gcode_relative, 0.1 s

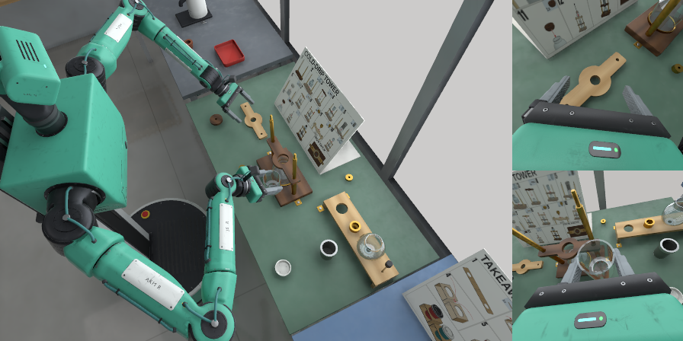R 584 -99 231, 77 25 -59, 29 -96 -2, 57. L 546 358 59, 58 -46 -68, -63 -78 -1, 104. Base. Camera 514 -610 1215, 2 50 -87, 98 -18 -8

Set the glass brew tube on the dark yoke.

T1 G91 G1 X-3.6 Y20.7 Z5.3 A-0.1 B-0.1 C0.3 S47.4
